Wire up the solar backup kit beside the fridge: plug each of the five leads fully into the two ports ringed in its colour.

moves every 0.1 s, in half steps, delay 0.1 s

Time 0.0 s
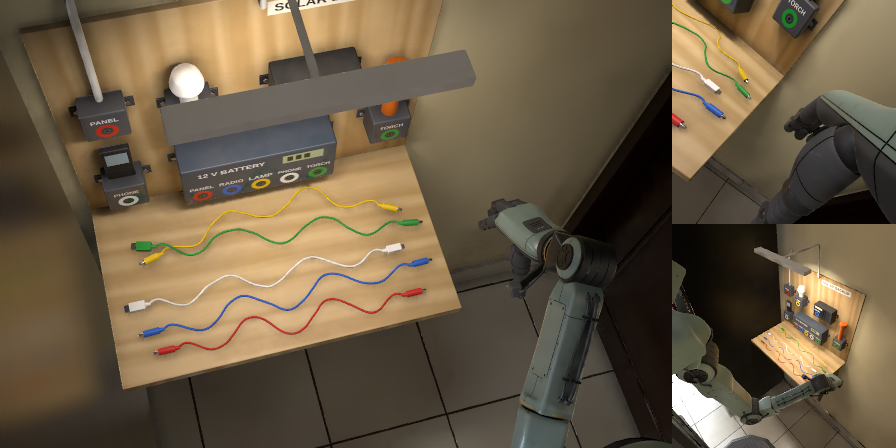C564 R601857406500600500466500594115t519487648i527625649m505626650r484626645e596831303

hold
Rm500498500
Ri497500500m500477498r500488501
Ri495500500m501448482r500451492
Ri493500499m502435455r502430465
Rm502452449r503439437
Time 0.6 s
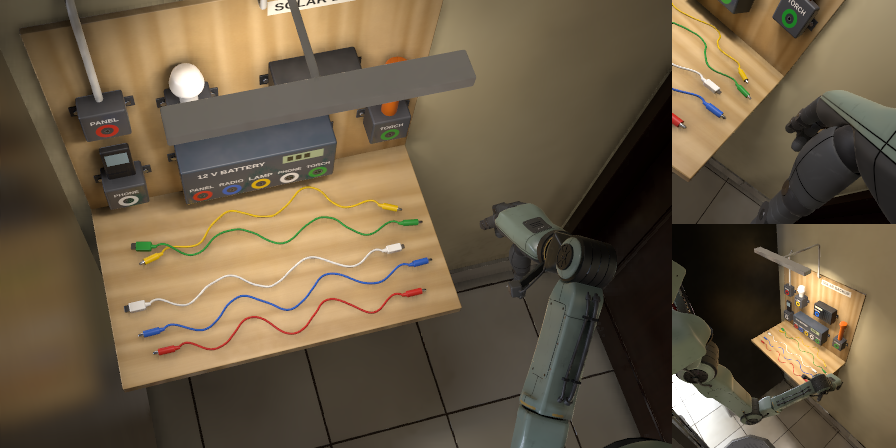C564 R601857407500600500466500594099t519487648i524624649m506587641r483593643e596831303

Rm502479463r504471444
Rm501495485
Rm501498492r500500491
Ri499500500m500500494
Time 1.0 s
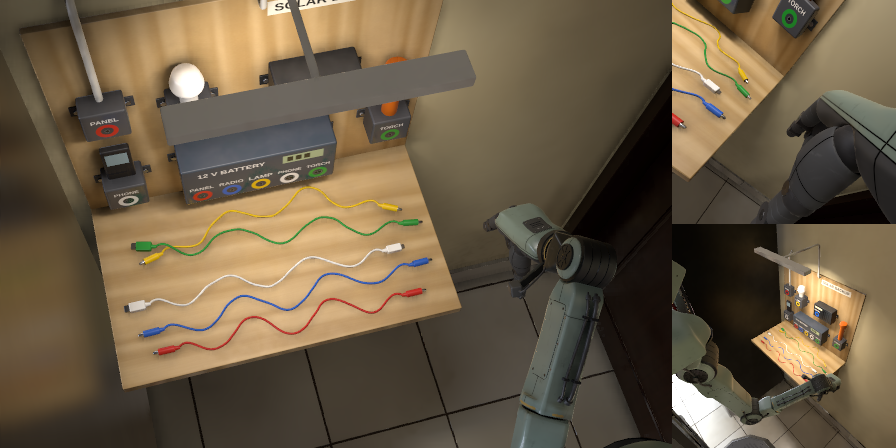C564 R601857407500600500466500594081t520487647i520621650m508553595r487549581e596831303

R483490493502502500500t500503501i500497500
R459474481504508498500t500507501i500494500
R436460470504512498500t500510501i500491500
R423452465506514498500t500511501i500491500
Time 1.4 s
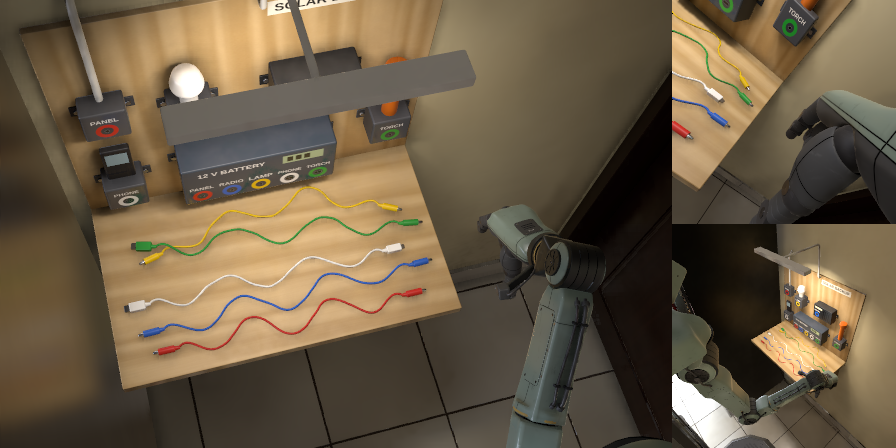C564 R592851403501600502471498596070t520494649i520614650m508553589r487548580e592833298

R421450466506514498500t500510500i500490500
R421450466506514500500t500511500i500489498
R423448465508514499500t500510500i500489492
R423448463508514499500t500508497i501490486
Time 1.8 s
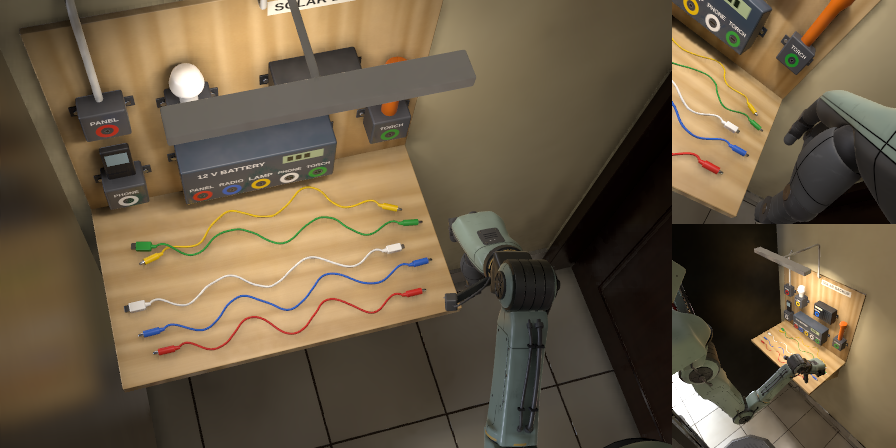C564 R575840396503600508482493598050t520507649i520599648m508553589r487548580e588834292

R421448464508512501500t500509491i502491483
R421448464510512503500t501510485i502491488
R423450465510512503500t502510482i502491494
R423450465510512503500t502509488i501494499
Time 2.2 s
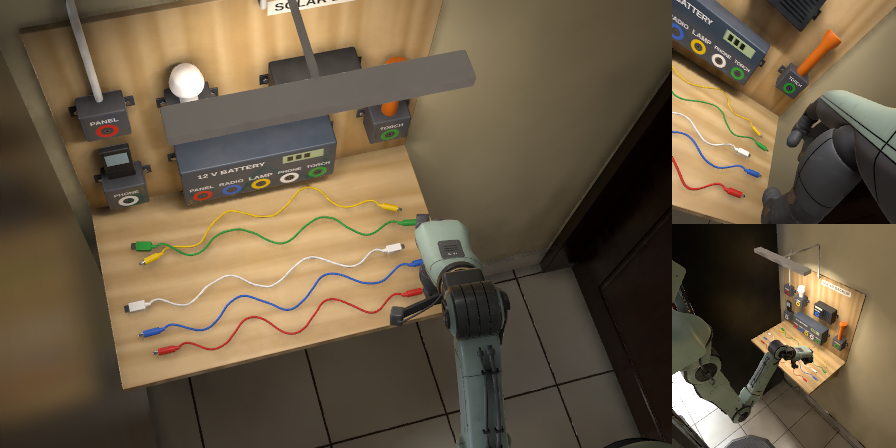C564 R560829389503599515491485599033t521518638i522588631m508553589r487548580e585834290

R423448463510510505500t501509494
R425448463510510505500t500507499
R433454467508510505500i501493497m500500499r500500498
R442462472506510504500t500495500i500498500m500499500r500500499
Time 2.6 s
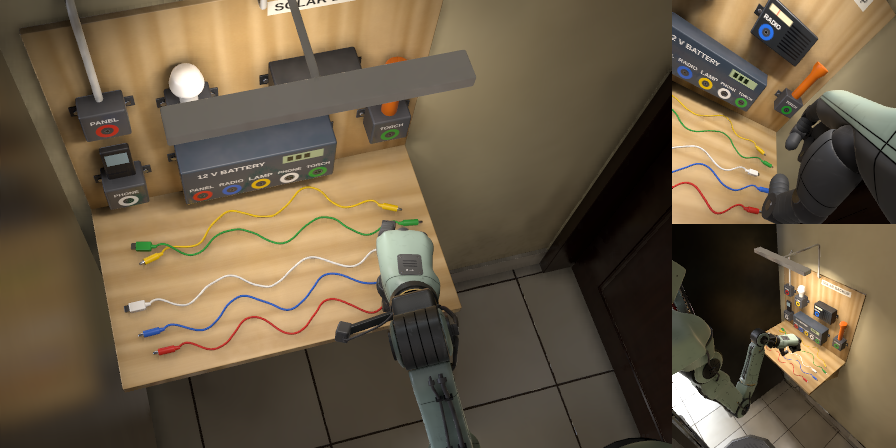C564 R543818381502597523501477597021t522528629i523584631m508553589r487548580e579834291

R461474483504506502500t500498499i500499500
R483490493500502502500t500502499m500500501r500500501
Rt500504500
Rt500504500
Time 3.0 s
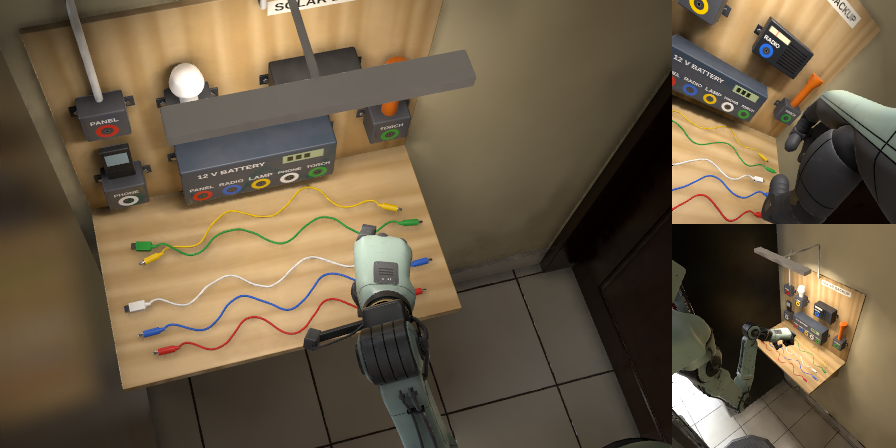C564 R536813378501597526505474596019t522528628i523581630m508552589r487548579e574833293

Rt501508498i502491497m500500498r500500498
Rt502517494i503483493m500499496r500500496
R500498500t501500500i500499500m500500501r499500500
R500488500t499495502i498508503m500500502r500500502e500488500
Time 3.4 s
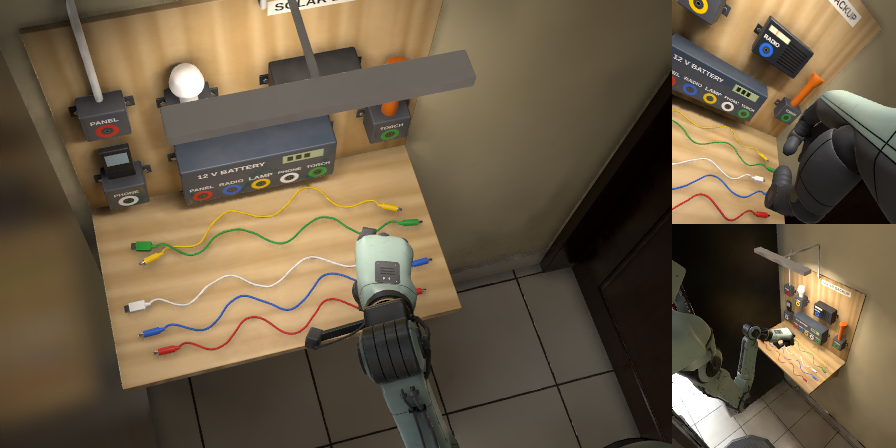C564 R536813378501597526505474597001t523541625i525570626m508552587r487548577e574833293

R500474500e502474498
R500466500e502466498
R500470500e502470498
R500484500e502484498
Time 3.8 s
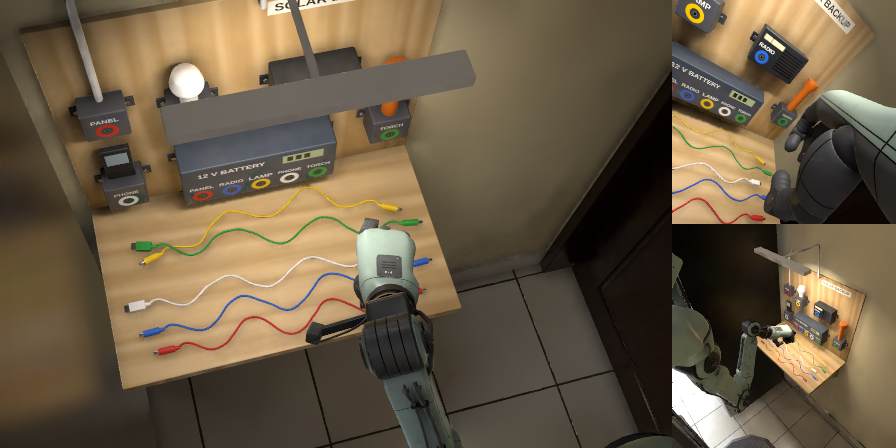C564 R536807378501597526505474597016t522532628i523581630m508552590r487548580e574828294

hold
hold
R500500500
hold
hold
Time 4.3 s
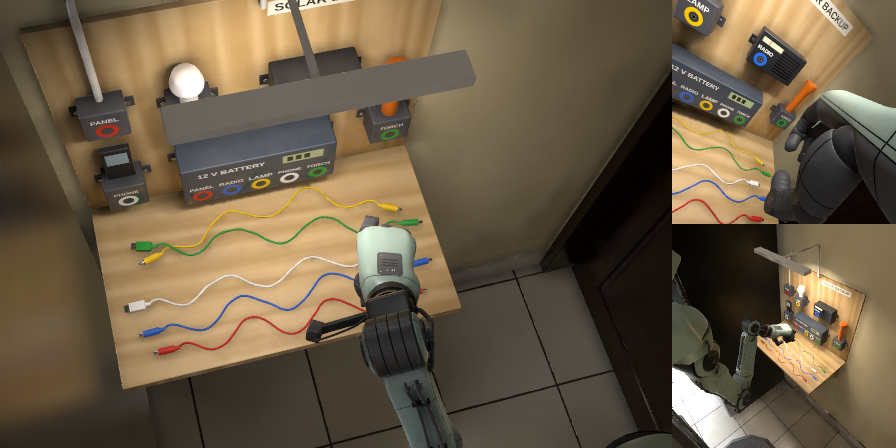C564 R536806378501597526505474597016t522532629i523581630m508552590r487548580e574826293

B502500505
B506500516
B511500530
R496502502 B516501542
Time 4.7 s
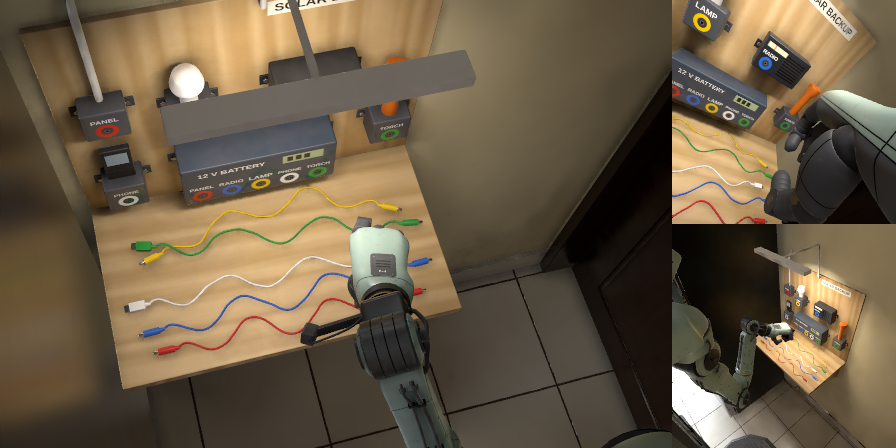C564 R532806377500597526502474597016t522532629i523581630m508552590r487548580e573826294

B519501550
B521501554
B522501555
R500498498 B521501554
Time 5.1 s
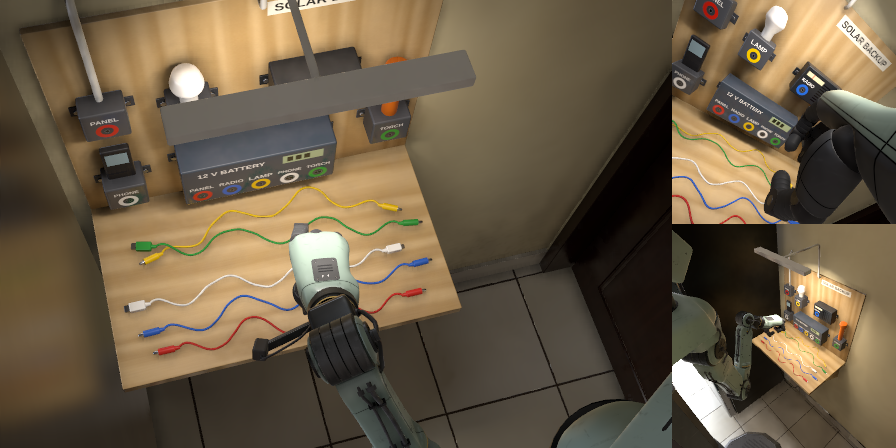C564 R509806374496597525487474596016t522532629i523581630m508552590r487548580e564826298

B518501549
B515501540
B512500529
R504500500 B507500516
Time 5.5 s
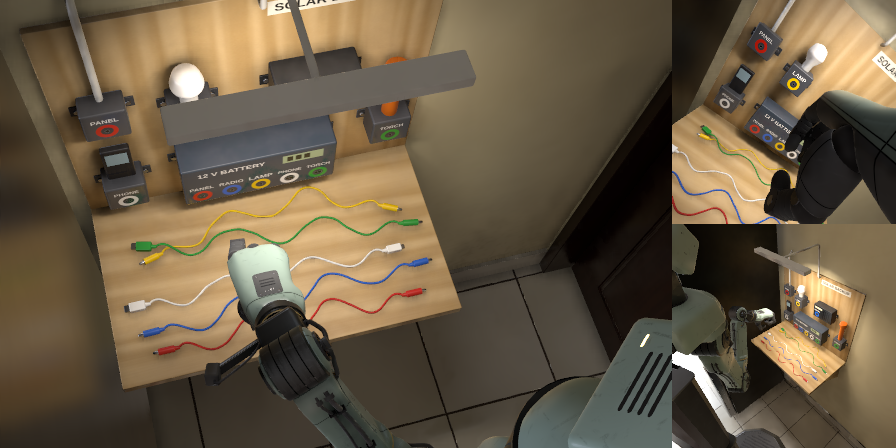C564 R491806367493597525473474593016t522532629i523581630m508552590r487548580e555825300

R504500502
hold
hold
hold
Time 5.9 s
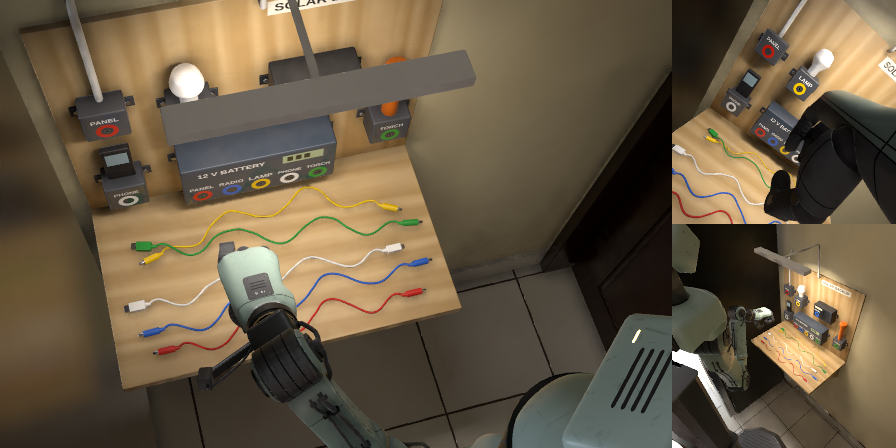C564 R489806367492597524472474592016t522532629i523581630m508552590r487548580e553826300

hold
R485518513504486494500t500498500i500501500
R470534526507470489500t500495500i499505500
R462544535509460485500
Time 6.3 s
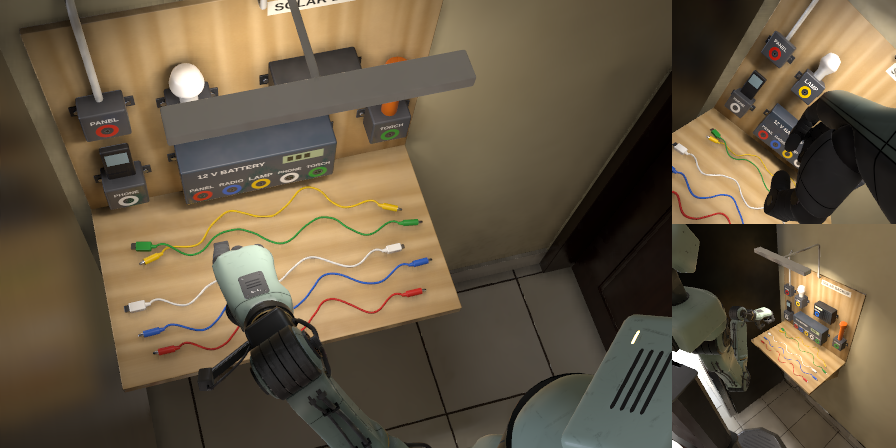C564 R486809369494596526464474590017t522531629i523582630m508552590r487548580e554826300

R459550537509454483500
R457552539509452481500i500501500
R457552539511452483500
R457550539513452485500
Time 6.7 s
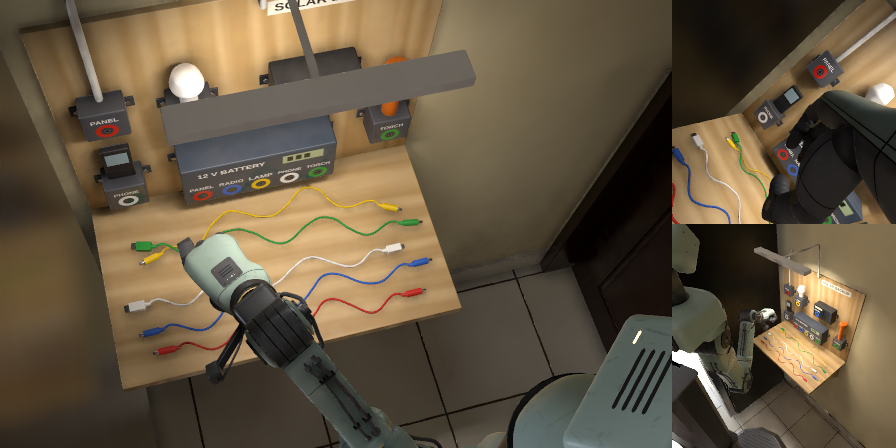C564 R477820377498595530432476570023t522527629i522586630m508552590r487548580e556826302

R459550539513452487500
R459550539515454489500
R459554539515456491500
R456558535516458495500
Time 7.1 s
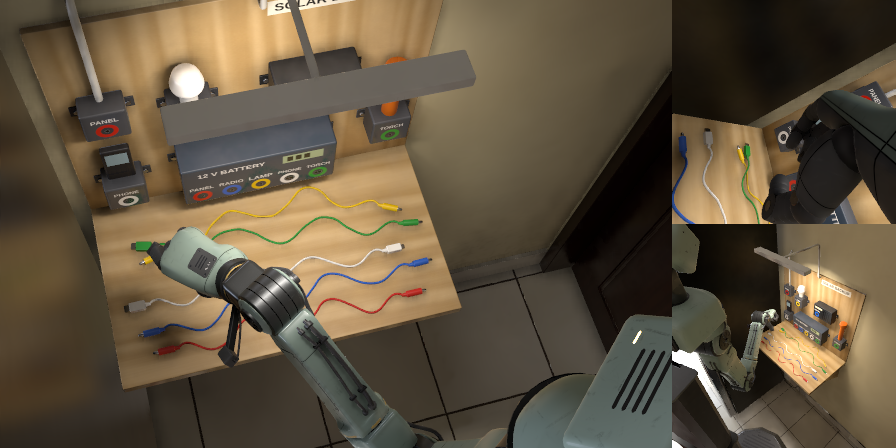C564 R467833387495592540408480535023t522527629i522586630m508552590r487548580e555825307

R458560531518460497500
R460562529518462497500
R462562529516464497500
R464560531516466497500
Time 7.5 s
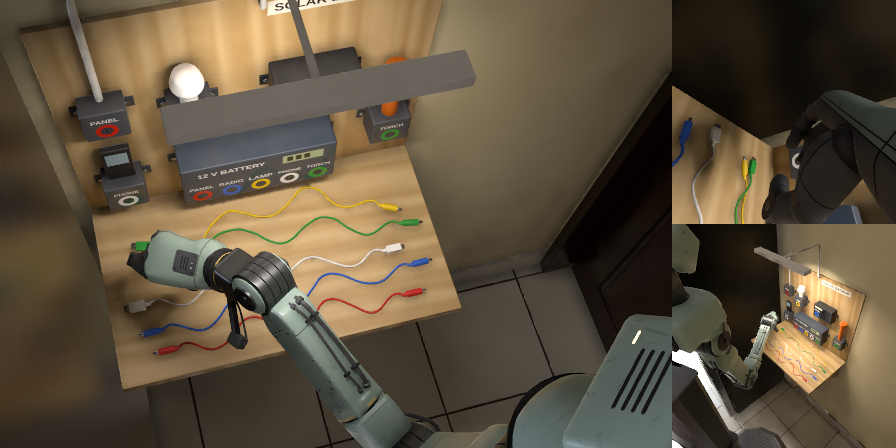C564 R457846394486586548402481505023t522527629i522586630m508552590r487548580e553824311

R466558530516466495500
R468552530514468495500
R470546532514468495500
R472540532514468493500
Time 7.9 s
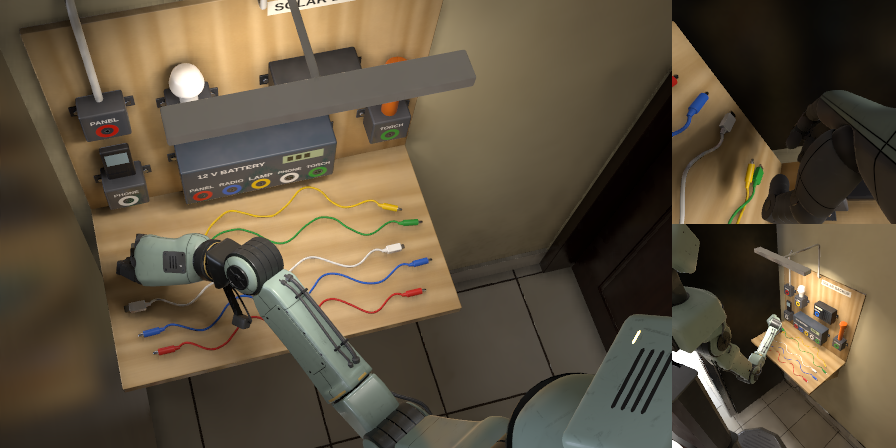C564 R451856401478582552403486482023t522527629i522586630m508552590r487548580e550822316

R472532534514468495500
R474524534512468497500
R476518532512468497500
R476512532512468499500
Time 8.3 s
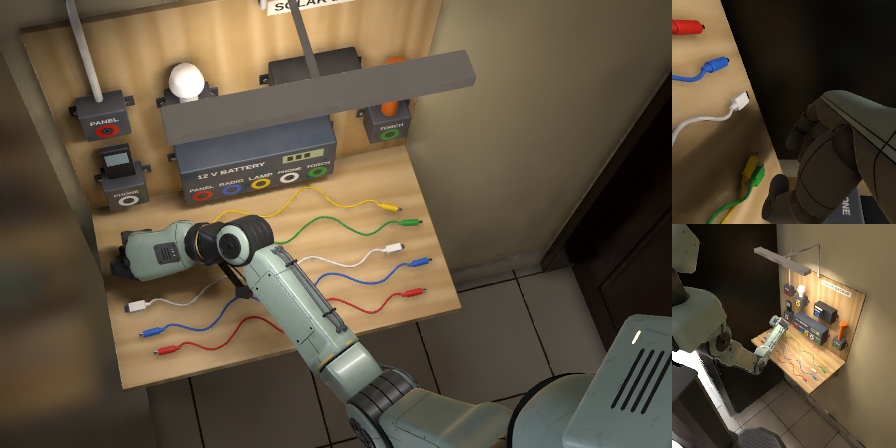C564 R443864409466577554411493454023t522527629i522586630m508552590r487548580e542815329

R478506532512468501500
R480500531514470505500
R480496531515472507500
R484496527513474507500
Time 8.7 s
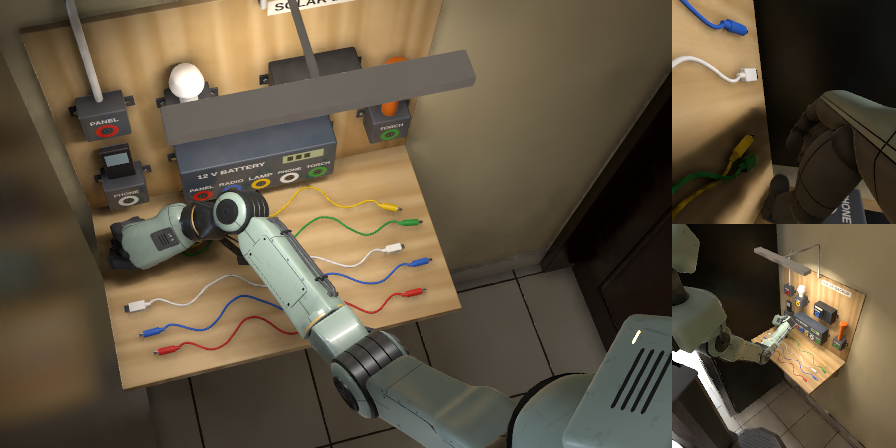C564 R438864416451570552425497434023t522527629i522586630m508552590r487548580e536806341

R486496523511478507500
R491504517508484505500
R497508510506490504500
R498508502
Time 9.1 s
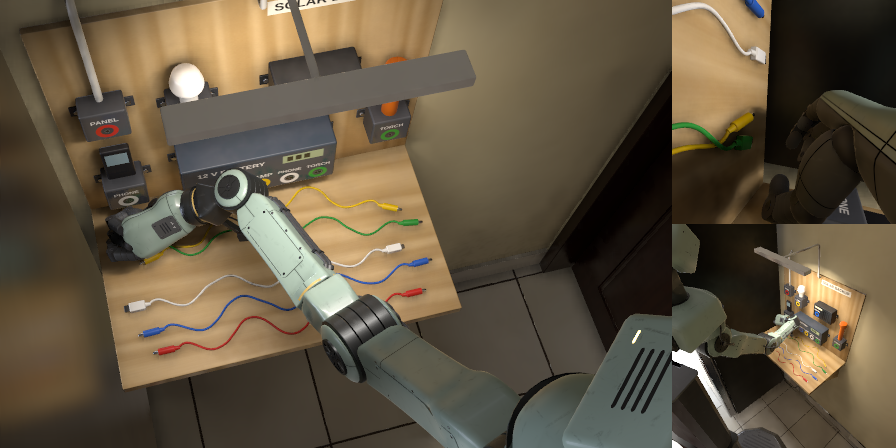C564 R435864420442564550434498425023t522527629i522586630m508552590r487548580e533798349

hold
hold
hold
R506508496
R513518489
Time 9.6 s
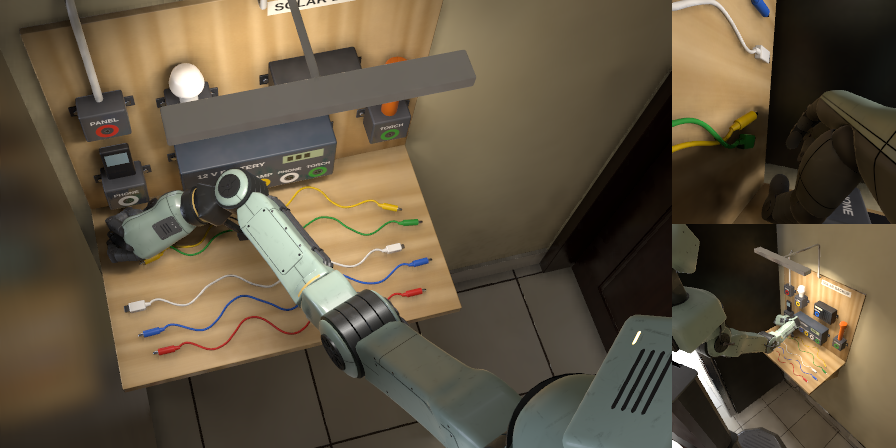C564 R435865420442564550434499425023t522527629i522586630m508552590r487548580e532798349

R517526485
R515528483
R513532487
R510530493
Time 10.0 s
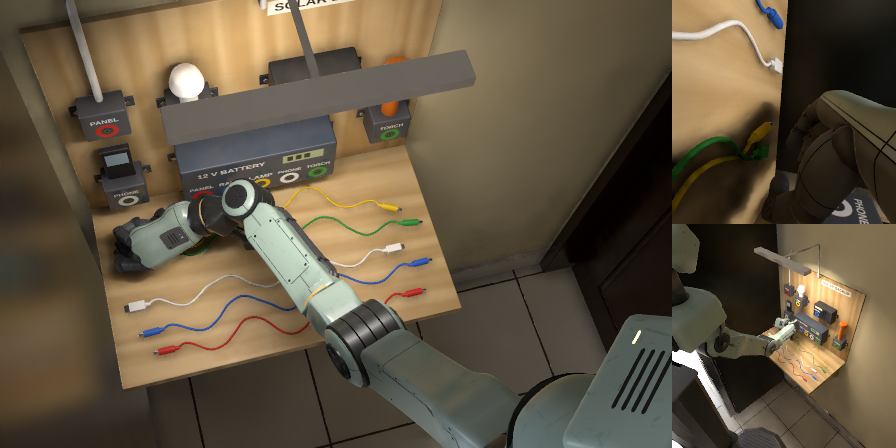C564 R439871416442564550434498425023t522527629i522586630m508552590r487548580e535802346

R504524496
R500514498t500502500i500498500
R500506500t500505500i500495500
hold
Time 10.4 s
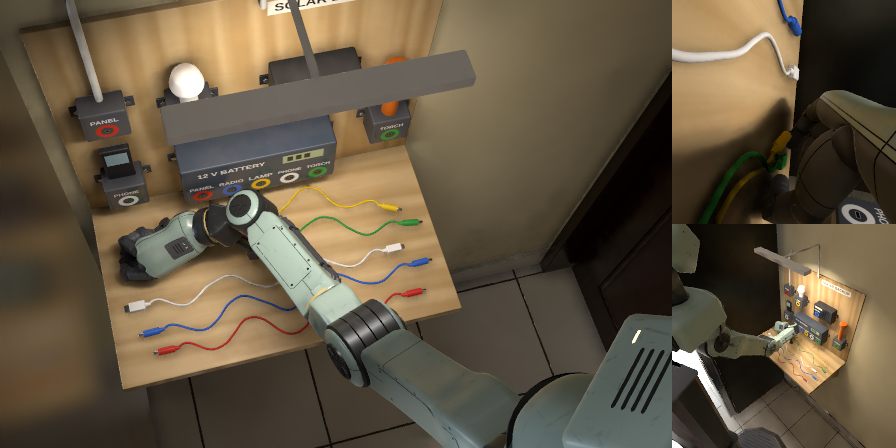C564 R439875416442564550434498425023t522527629i522586630m508552590r487548580e534801347

Ri500495500
Ri500495500
Rt500501500i500495500
Rt500502500i500495500
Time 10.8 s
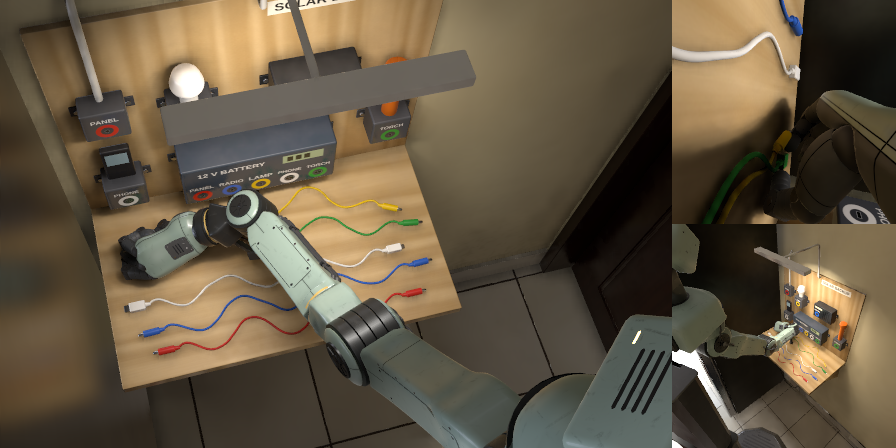C564 R439875416442564550434499425015t522532629i523580631m508552590r487548580e534801347

Ri500499500
Rt501502499i501496498m500500499r500500499
Rt501507497i502492496m500500496r500500496
R500500500500502500500t501510496i502489495
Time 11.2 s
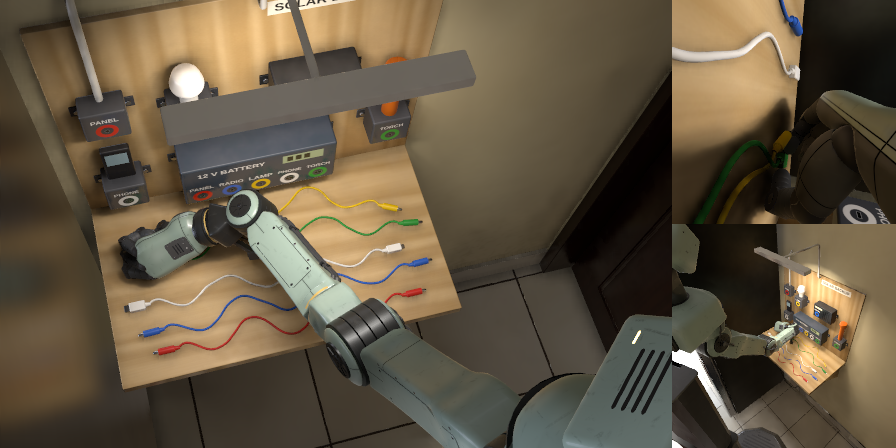C564 R439875416442564550434499425011t522534628i524575630m508552589r487548579e534801347

R504494498500504500500m500500496r500500496
R508490495500506500500t501507498i501493498m500500496r500500497
R517490491500510502500m500500496r500500497
R525490486500516502500t500506499i501492497m500500496r500500497
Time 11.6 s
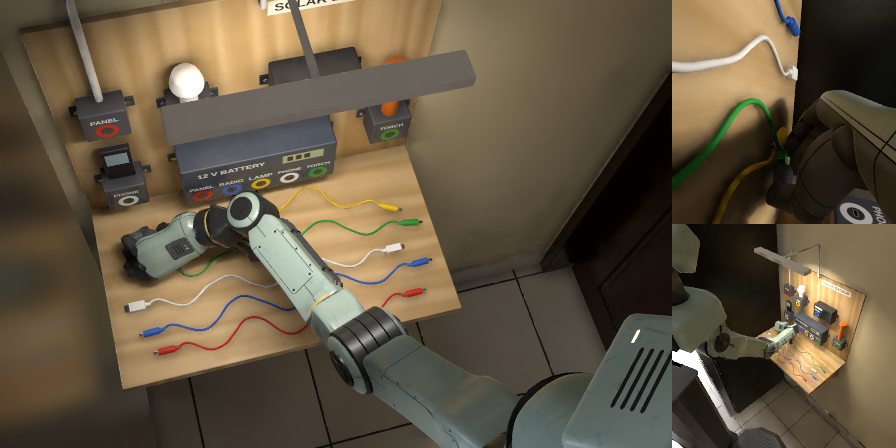C564 R440874415443565551432498427004t523539626i524571629m508552584r487549575e536804344

R533494482500522500500t500507498i501490496m500500496r500501497
R537496479500526502500t500508498i502490496m500500496r500501497
R540502477500528502500
R539506479500528502500i502490495m500501497r500501497
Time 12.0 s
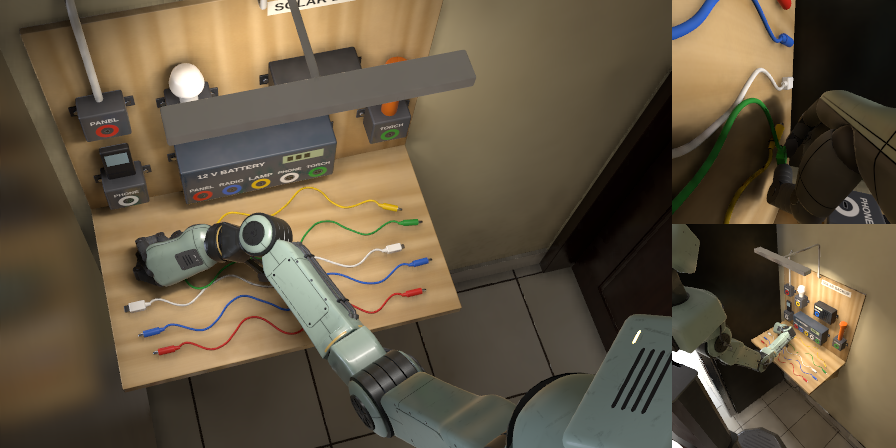C564 R449873411453564560420497440003t523539627i524571631m508552578r487549571e547818327

R531508484500522502500
R523512488500516500500t500507497i501491495
R514514493500510500500t500503499i501496498m500500501r500500501
Rt500499500i501500500m500499501r500499502
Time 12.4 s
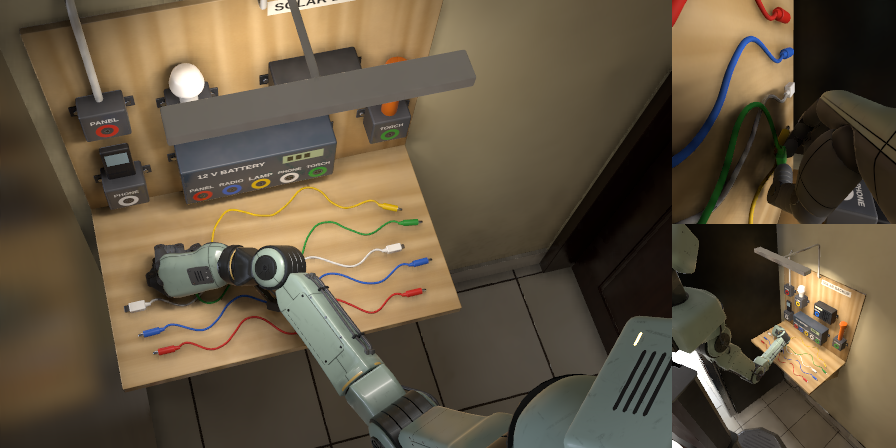C564 R455873408462564566412496453003t523540627i524571631m508553576r487550568e552821319

Ri500501500
Rt500499500
Rt500499500i500501500
Rt500497500i500503501
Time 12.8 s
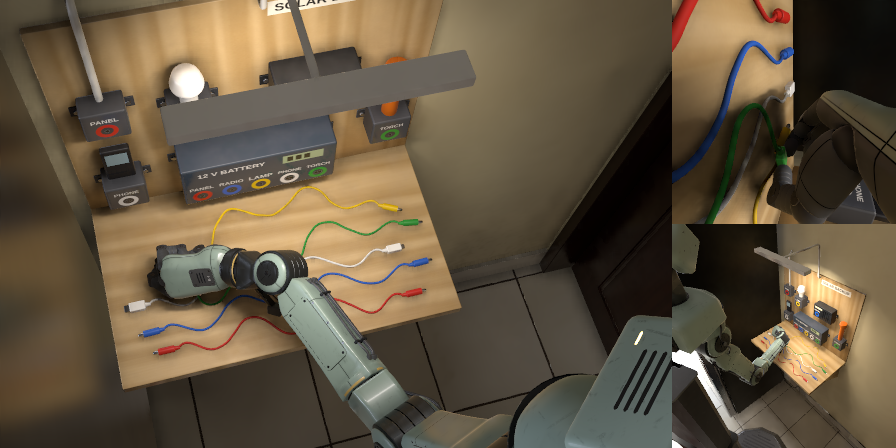C564 R456873408463564567411496455005t522538628i524572630m508552577r487549570e553822318

R500512498t500497500i500504501
hold
R500506498t500496500i500507501m500500503r500500502
R500498498t500497501i500509501m500500507r500499505
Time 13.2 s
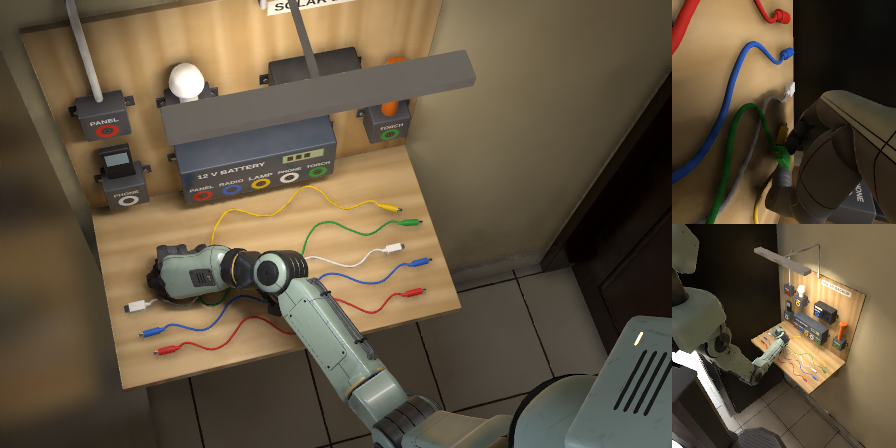C564 R456873408463564567411496455009t522535628i524574630m508552577r487549570e553822318

R500486498t500499501i500508501m500500507r500499507
R498474500i499505500m500500508r500499506
R498476502500488498500i499499500m500500506r500500504
R496484502498474498500i499497500r500500503
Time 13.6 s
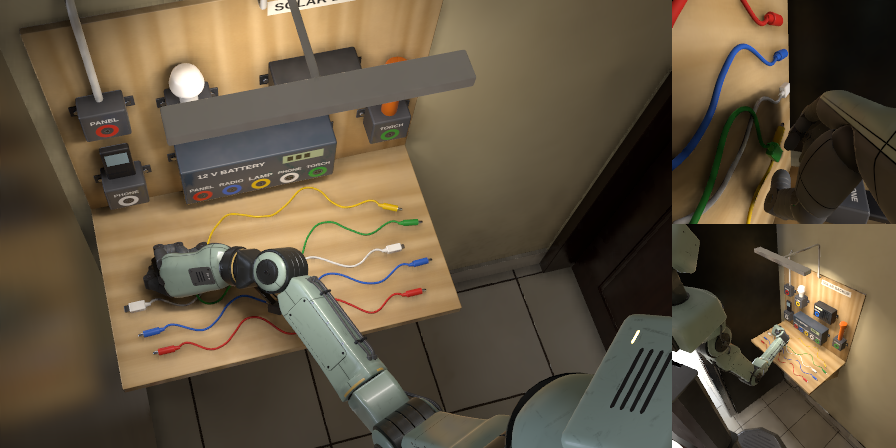C564 R456870408463564567411496454016t522533629i524583631m508552585r487548577e553822318

R494486504498466498500i500496500
R490480507500462500500
R494482506500466502500
R498486506500474502500
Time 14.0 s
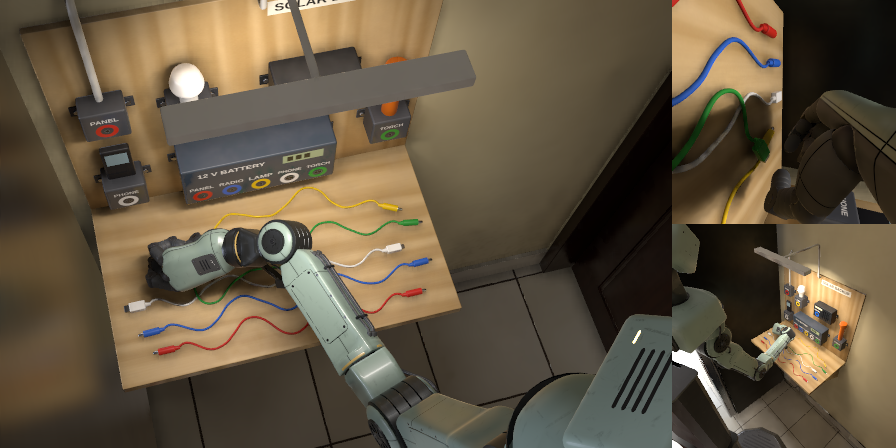C564 R454866408449565556425497434014t522533629i523580631m508552589r487548580e550818326

R500490504500484500500
hold
hold
hold
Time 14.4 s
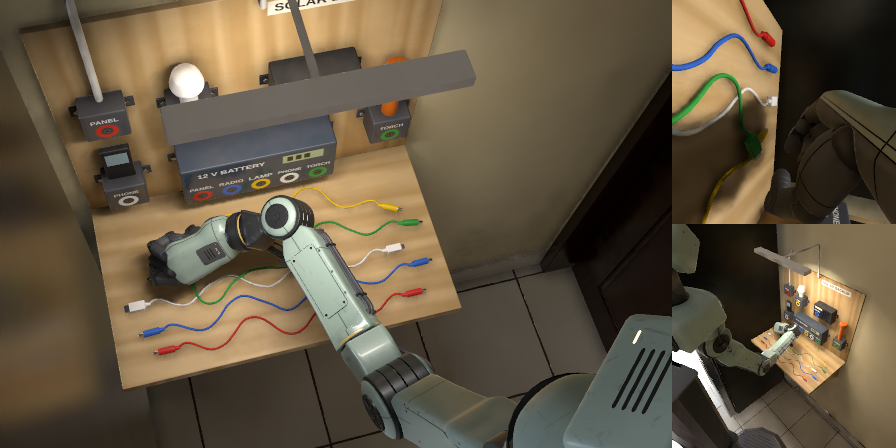C564 R453864409441564549434497425014t522533629i523580631m508552589r487548580e548815332

R504508494500502500500t500498500i500502500
R507516487500506500500t500497500i500503500
R509524483500508502500
R509528481498506502500
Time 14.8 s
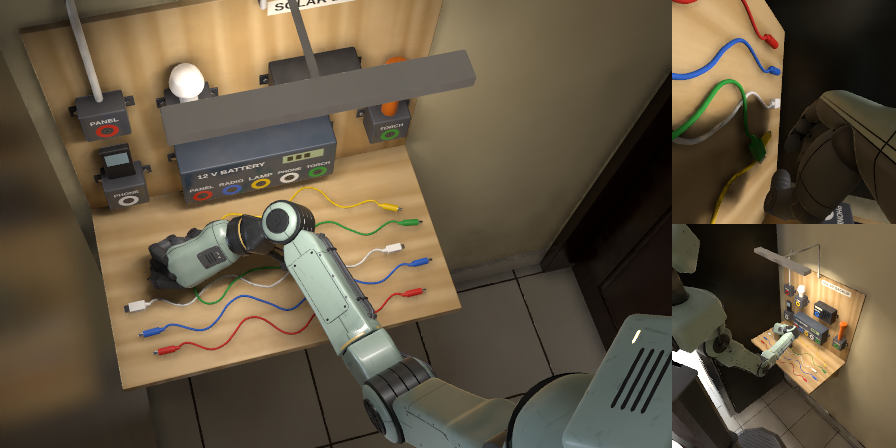C564 R454867407443564551432497427017t522531628i523582631m508552589r487548580e550817329

R509530483498504500500
R505526490500504500500
R502520496
R500514500
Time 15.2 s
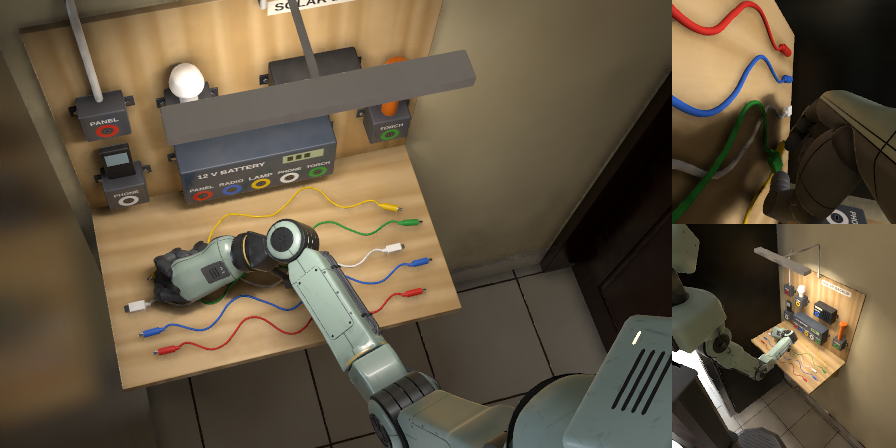C564 R456873404444564552429495430018t522530629i523583631m508552589r487548580e551819326

hold
hold
Rt500501500i500498500
Rt500505500i500495500
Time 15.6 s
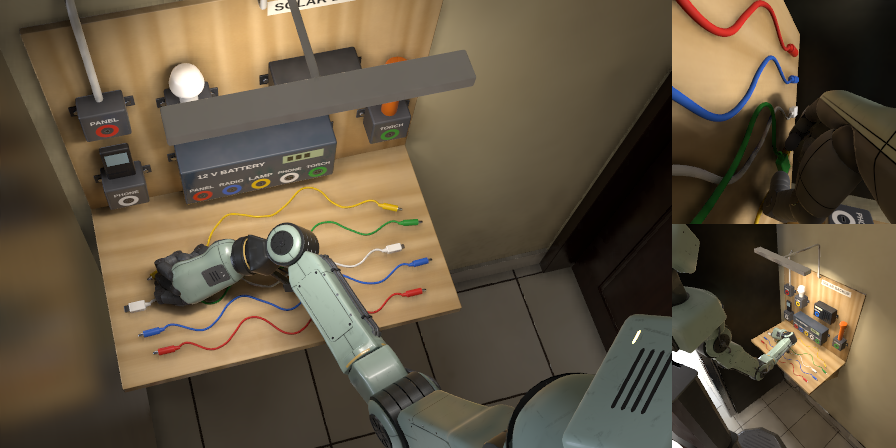C564 R456874404444564552429496430018t522530629i523582631m508552589r487548580e551819326

Ri500495500
Ri501495500
Ri501495500
Rt500501500i501495500
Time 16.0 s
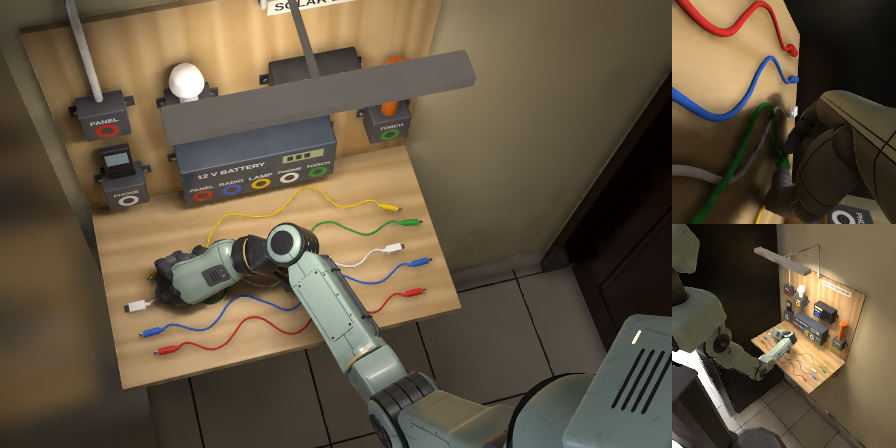C564 R456874404444564552429496430010t522535629i524576631m508552589r487548580e551819326

Rt500502500i500495500
Rt500503500i500495500
Rt500503500i500495500
Rt500503500i501495500
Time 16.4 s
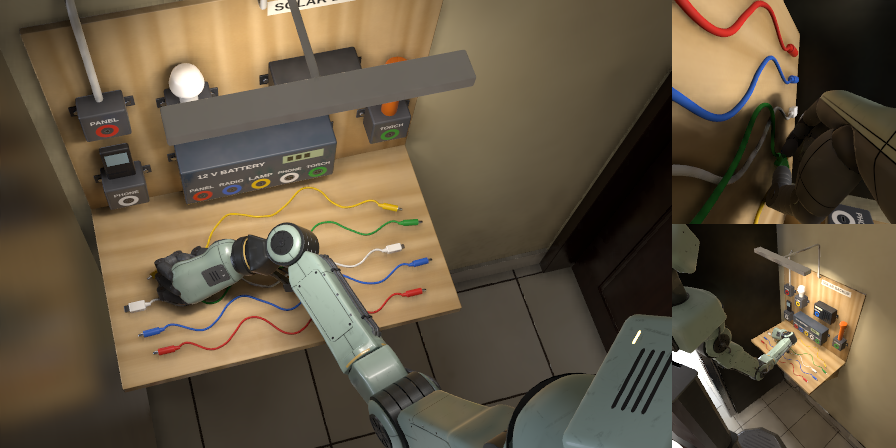C564 R456874404444564552429496430005t522538629i524571631m508552589r487548580e551819326

Rt500503500i501494500
Rt500502498i501496497r500500499
Rt501506496i501493495m500500497r500500497
Rt502510494i502490493m500500496r500500496
